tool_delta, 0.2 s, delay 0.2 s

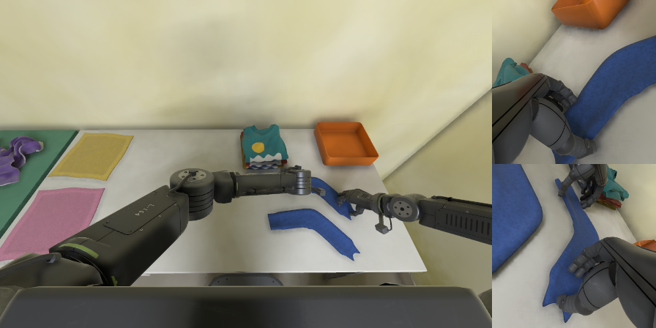R 359 632 254, 0 100 0, -62 0 79, 34, tips 12 16 104, 17 62 105, 4 62 105, -10 63 102, -23 65 92. L 183 632 354, 0 100 -1, -21 -1 -98, 57, tips 13 -4 104, 17 -74 105, 3 -74 105, -10 -75 102, -23 -73 92. Base. Head 0 54. Camera 1425, 0 81 58, 100 0 0

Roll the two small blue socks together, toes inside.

R499506500500500500486t500508500i500493500m500493500r500491500l500492500 L500500500500500500483t500491500i500510500m500509500r500509500l499502500 B500500500
